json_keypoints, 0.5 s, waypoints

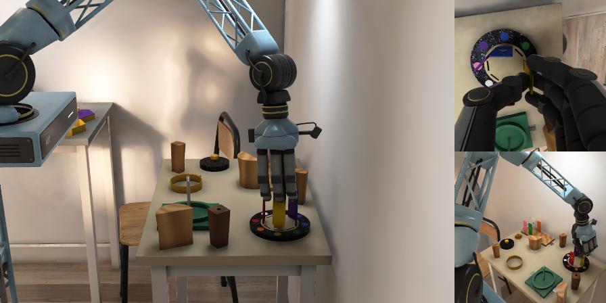R 695 -37 910, 6 -17 -98, -21 -97 15, 0, tips 0 -11 175, 30 3 176, 0 10 179, -30 3 176. Camera 561 -1280 1462, 1 94 -34, 100 -1 -1
{"arm": {"points": [686.8, -16.7, 1028.5, 696.6, -27.5, 908.9, 692.5, -46.8, 912.0], "thumb": [0.0, -10.9, 175.0], "index": [30.3, 3.1, 176.0], "middle": [0.0, 10.2, 178.8], "ring": [-30.3, 2.9, 176.1]}}

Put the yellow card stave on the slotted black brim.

{"arm": {"points": [686.5, -17.8, 1017.4, 697.0, -27.5, 897.9, 693.1, -46.9, 900.8], "thumb": [0.0, -5.0, 172.9], "index": [30.3, 2.9, 176.0], "middle": [0.0, -1.1, 174.2], "ring": [-30.3, 3.6, 176.2]}}
